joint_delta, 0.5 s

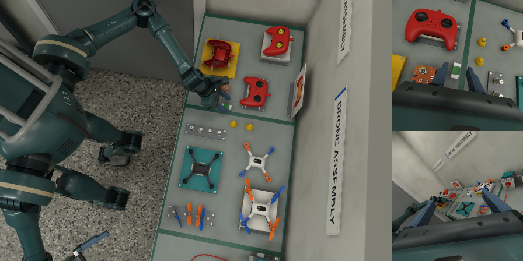R joints 2 39 51 129 -73 78 0, 366 -333 311, 73 68 -7, 62 -69 -38, 110. L joints 75 53 -88 100 -132 58 57, 590 257 38, 62 -1 -78, -3 -100 0, 43. Torso joints 319. Base. Camera 576 -263 1253, -6 31 -95, 98 18 -1

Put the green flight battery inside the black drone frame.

L481488496474487477497500 B500500500
